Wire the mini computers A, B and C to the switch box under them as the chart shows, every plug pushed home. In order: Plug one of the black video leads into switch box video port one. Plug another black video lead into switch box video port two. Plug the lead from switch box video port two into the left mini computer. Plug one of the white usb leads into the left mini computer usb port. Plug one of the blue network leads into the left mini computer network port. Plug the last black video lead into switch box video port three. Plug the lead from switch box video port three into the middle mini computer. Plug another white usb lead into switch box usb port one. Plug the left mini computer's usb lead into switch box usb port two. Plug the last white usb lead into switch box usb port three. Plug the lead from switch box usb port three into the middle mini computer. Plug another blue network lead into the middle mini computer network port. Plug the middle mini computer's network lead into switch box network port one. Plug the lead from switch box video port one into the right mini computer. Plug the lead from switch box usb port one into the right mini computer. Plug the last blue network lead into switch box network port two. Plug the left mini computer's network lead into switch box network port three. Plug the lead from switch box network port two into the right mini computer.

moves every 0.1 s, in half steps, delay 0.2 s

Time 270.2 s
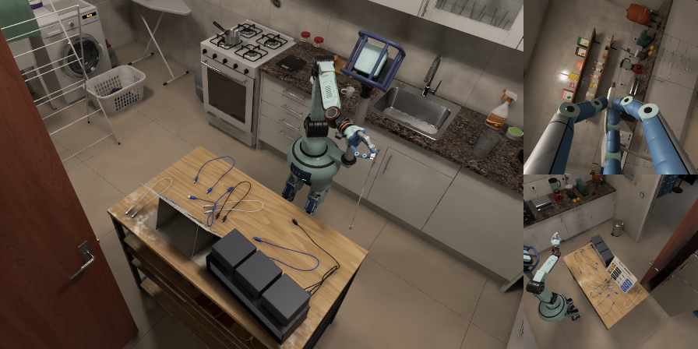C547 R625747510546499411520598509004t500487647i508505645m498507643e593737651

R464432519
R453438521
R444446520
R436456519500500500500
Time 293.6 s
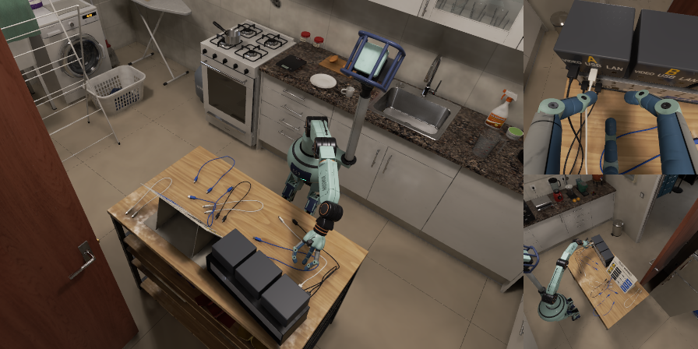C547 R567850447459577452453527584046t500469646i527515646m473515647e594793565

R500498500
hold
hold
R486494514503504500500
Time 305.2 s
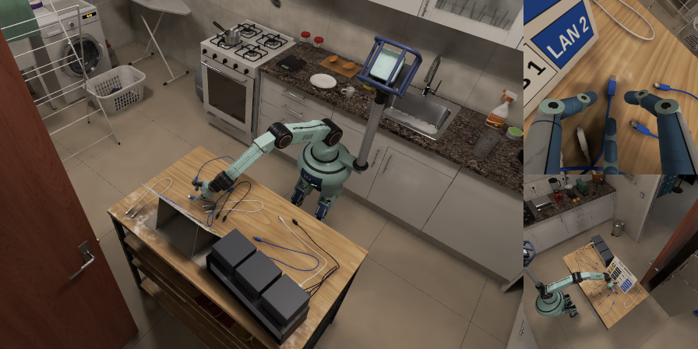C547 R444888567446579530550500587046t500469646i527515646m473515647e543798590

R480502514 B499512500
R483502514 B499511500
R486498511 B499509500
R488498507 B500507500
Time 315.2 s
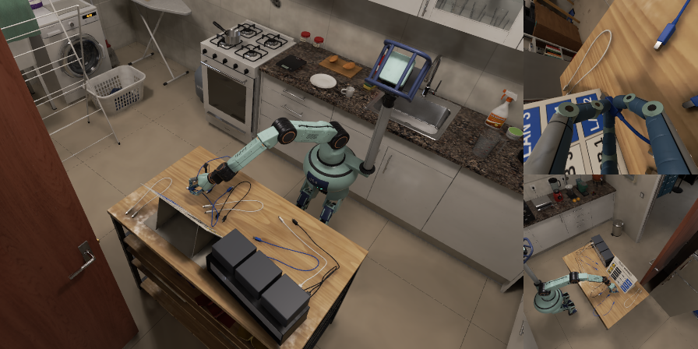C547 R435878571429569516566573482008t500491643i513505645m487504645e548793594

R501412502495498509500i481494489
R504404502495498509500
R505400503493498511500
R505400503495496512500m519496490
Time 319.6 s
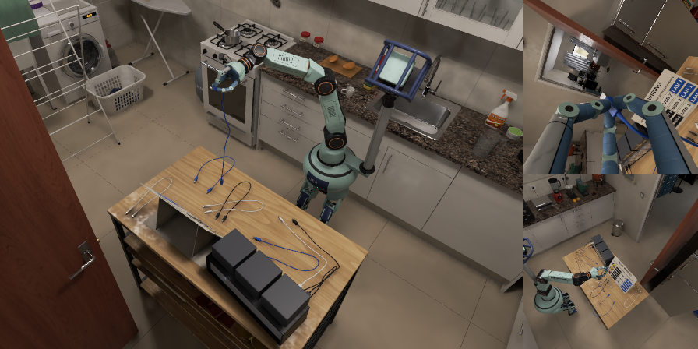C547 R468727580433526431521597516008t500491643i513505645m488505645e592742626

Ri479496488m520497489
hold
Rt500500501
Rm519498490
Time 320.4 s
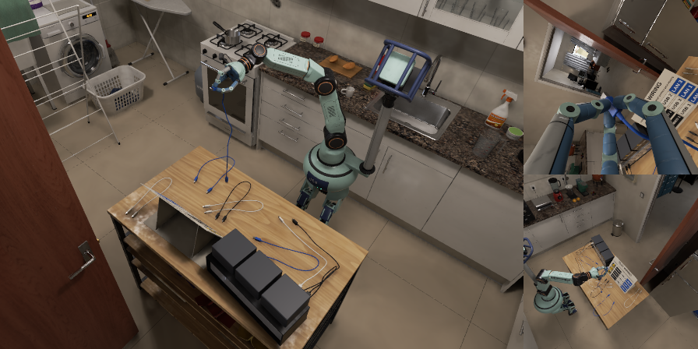C547 R468728580433526431521597516008t500491644i513505645m488505645e592742626

Ri483497491m517499492
Rt500501500i481496490m518498491
Rt500502499i480495488m520497490
Ri480496489
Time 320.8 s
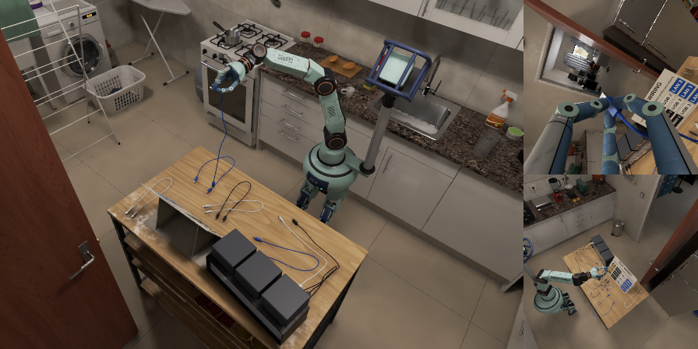C547 R468728580433526431521597516010t500489645i513505645m487505645e592742626

Ri481496490m518498491
hold
Rm519498490
Ri481496489
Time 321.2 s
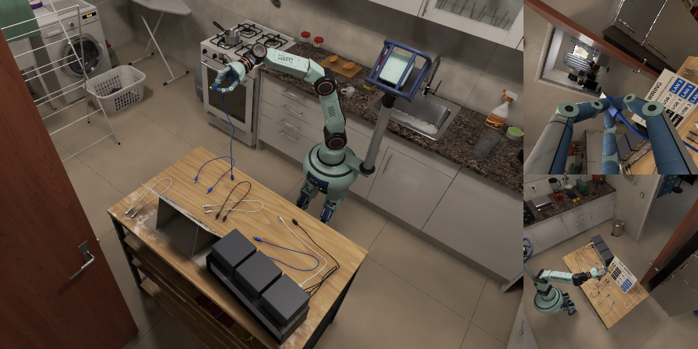C547 R468728580433526431521597516009t500490644i513505645m487505645e592742626

hold
hold
Rt500502499m519497490
Ri480496489
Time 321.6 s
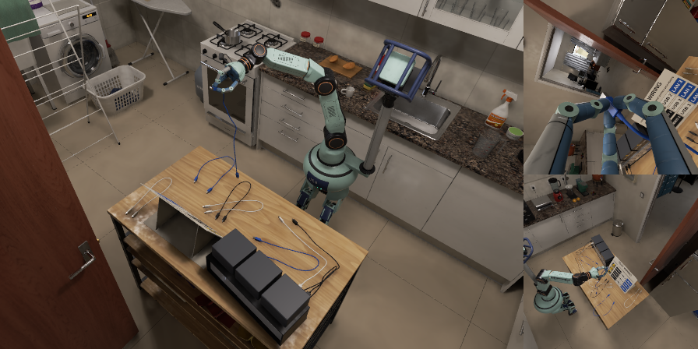C547 R468727580433526431521597516009t500490644i513505645m488505645e592742626

Rm520497490
hold
hold
hold
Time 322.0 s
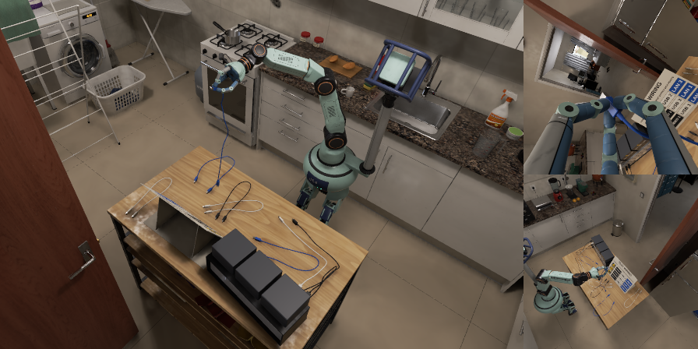C547 R468728580433526431521597516009t500490644i513505645m488505645e592742626

hold
hold
hold
hold
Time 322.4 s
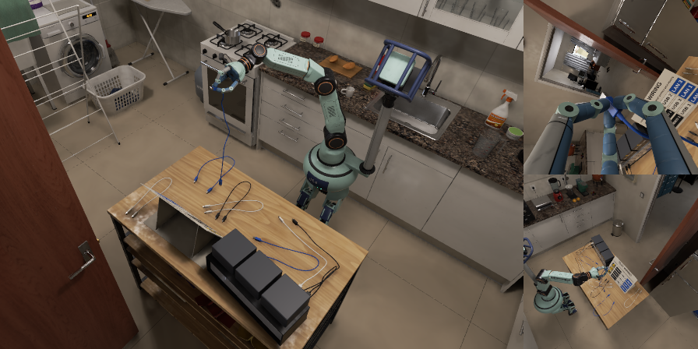C547 R468728580433526431521597516009t500490644i513505645m488505645e592742626

hold
hold
hold
hold
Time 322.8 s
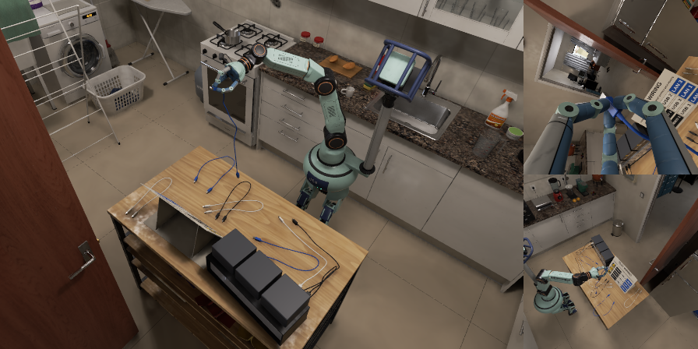C547 R468727580433526431521597516009t500490644i513505645m488505645e592742626

hold
hold
hold
hold
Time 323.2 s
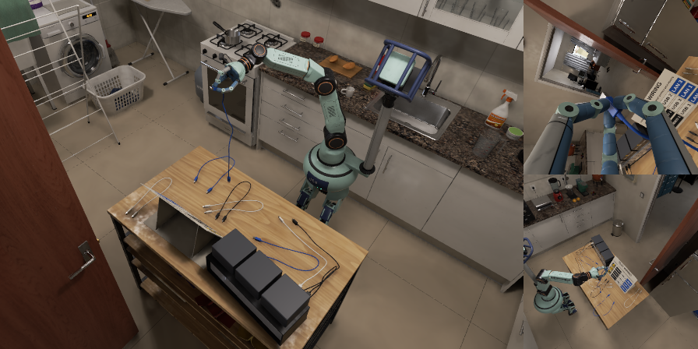C547 R468728580433526431521597516009t500490644i513505645m488505645e592742626

hold
hold
hold
hold
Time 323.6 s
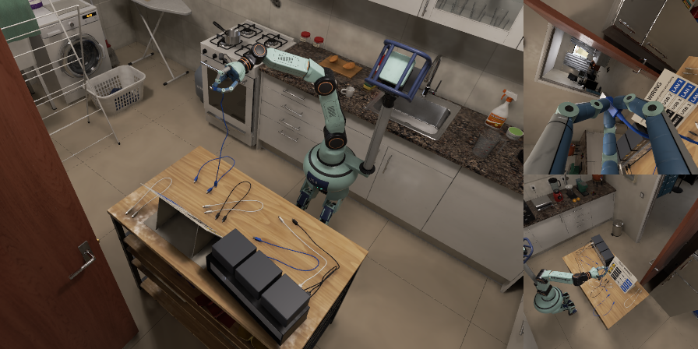C547 R468728580433526431521597516009t500490644i513505645m488505645e592742626

hold
hold
hold
hold
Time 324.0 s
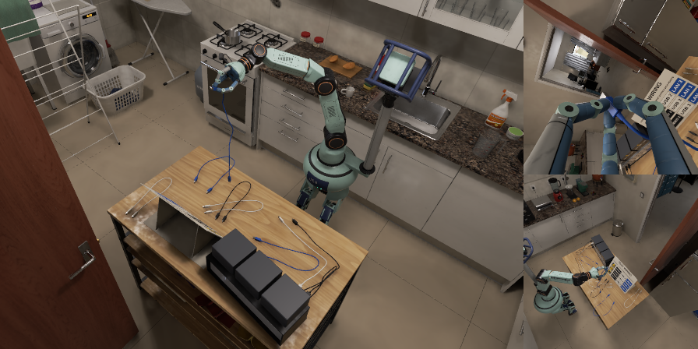C547 R468728580433526431521597516009t500490644i513505645m488505645e592742626

hold
hold
hold
hold
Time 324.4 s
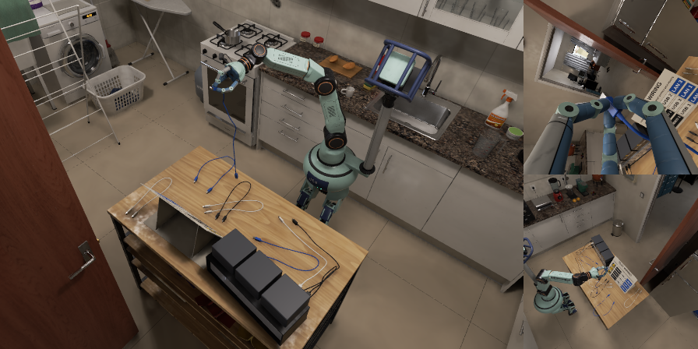C547 R468728580433526431521597516009t500490644i513505645m488505645e592742626

hold
hold
hold
hold
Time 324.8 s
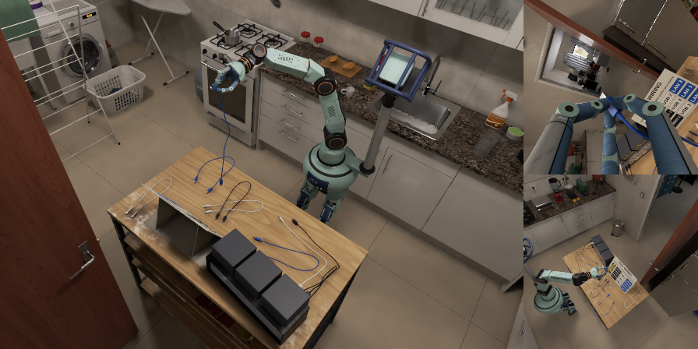C547 R468728580433526431521597516009t500490644i513505645m488505645e592742626

hold
hold
hold
hold
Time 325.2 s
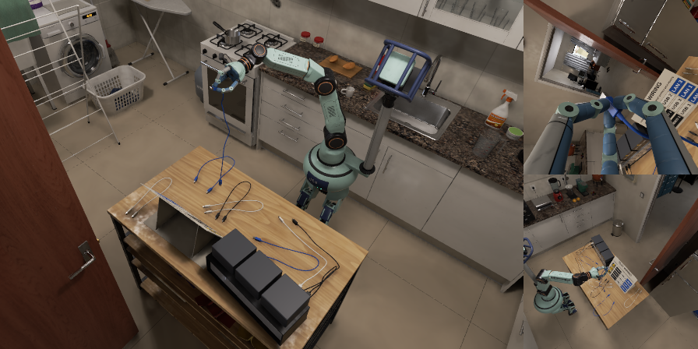C547 R468728580433526431521597516009t500490644i513505645m488505645e592742626

hold
hold
hold
hold
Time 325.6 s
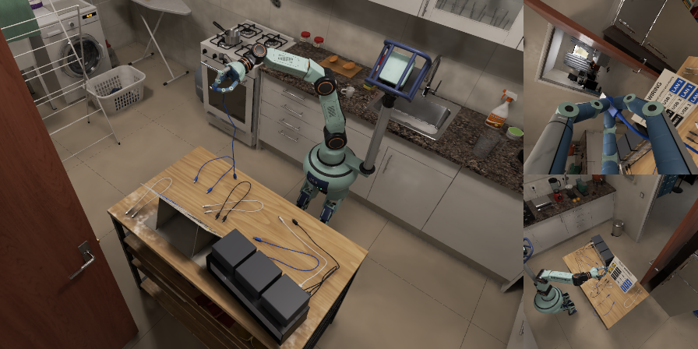C547 R468727580433526431521597516009t500490644i513505645m488505645e592742626

hold
hold
Rt500503499
hold
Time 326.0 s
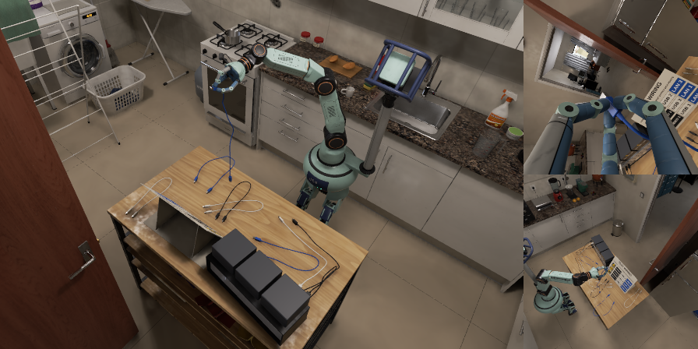C547 R468728580433526431521597516009t500490644i513505645m488505645e592742626

hold
Rt500502499m519497490
Rt500501499i481497490m518498491
hold
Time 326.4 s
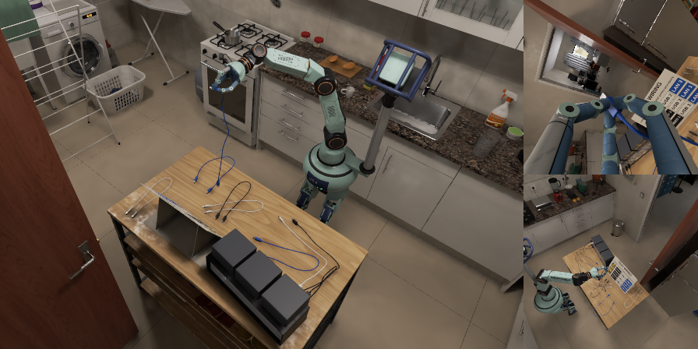C547 R468728580433526431521597516009t500490644i513505645m487505645e592742626

Ri482497490
Ri481496490
Rt500503499i479495488m521496489
Ri478495487m521496488
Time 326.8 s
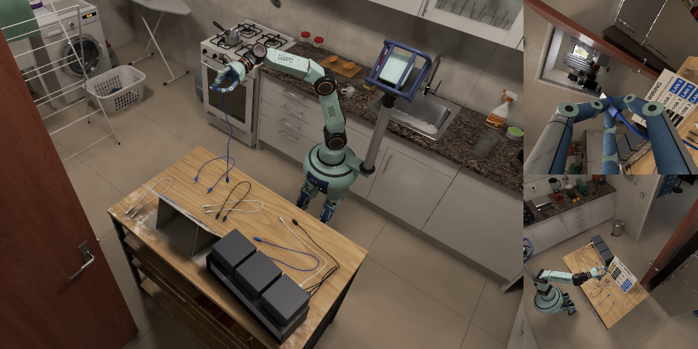C547 R468728580433526431521597516009t500490644i513505645m487505645e592742626

R502500499i479495488
R506500492502498499500i480495489m520497490
R513500484500496497500t500502499i480496489
R515500480499496498500t500501499i481496489m519498490
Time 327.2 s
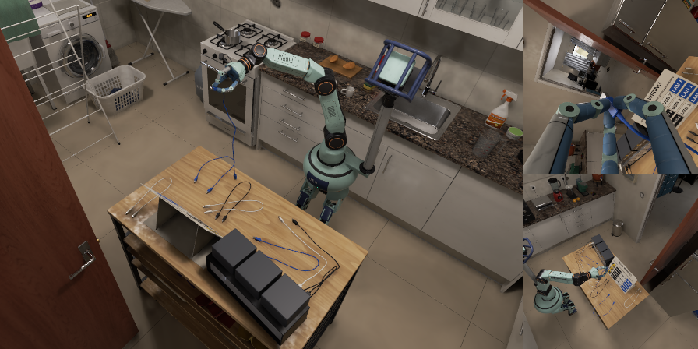C547 R469728579433526431521597516009t500490644i513505645m488505645e592742626

R516500479500496500500i481496490m519498491
R516500479500496500500
R516502479499496498500t500502499i479495488m521496489
R521504472500494497500t500503499i478495487m522496488
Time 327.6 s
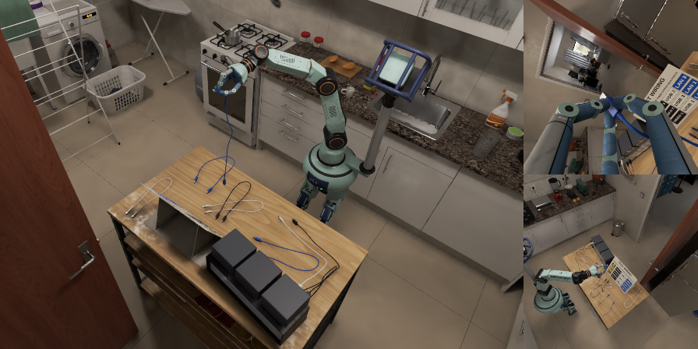C547 R472728575435526429521596517009t500490644i513505645m487505645e594742625

R529506463500490497500
R537508451499488496500i479495488m521497489
R544510443499488496500t500502499i480495489m520497489
R547514441501486494500i480496489m520497490
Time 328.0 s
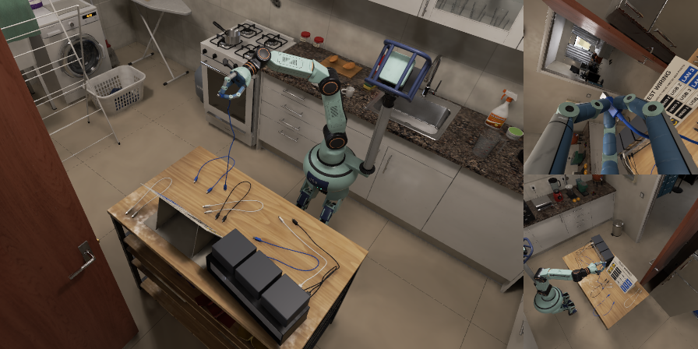C547 R477729568440527425522596517009t500490644i513505645m487505645e596741624

R545518442499486493500t500501499i481496489m519497490
R539516447501488494500
R534512454499488496500
R537512451499486496500t500503499i478495488m522496488
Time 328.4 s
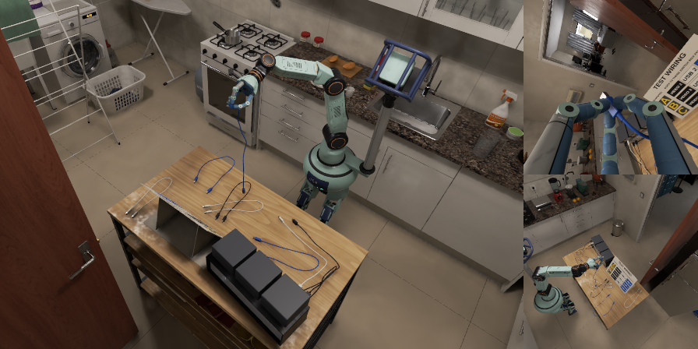C547 R487732555448529420524595519009t500490644i513505645m487505645e601740623

R545516445501486494500i478494486m523496487
R547520441501486494500t500504498
R545524442501484494500t500503498i479495488m521497488
R537526451501486492500t500502499m521497489
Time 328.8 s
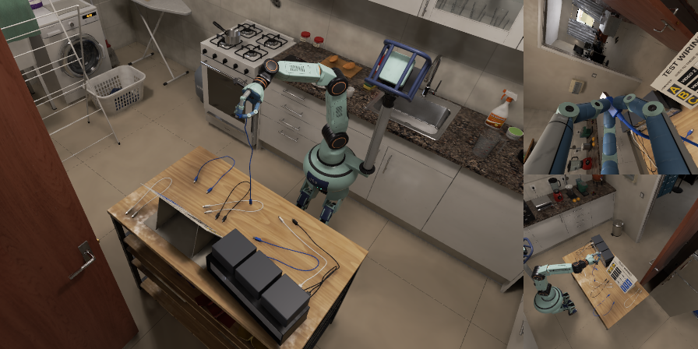C547 R495735545456530416525595521009t500490644i513505644m487505645e604740622

R531522459502488493500
R525514467502490496500m522496488
R519508476499494498500
R516508482496496498500
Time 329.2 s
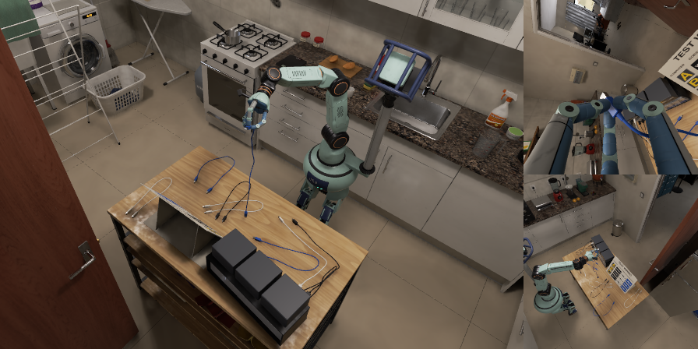C547 R505740533467533412527593525008t500491644i513505644m488505645e604740620

R516510482496496498500m521497489
R524522475495494497500
R537540467495494494500
R550554464494494492500
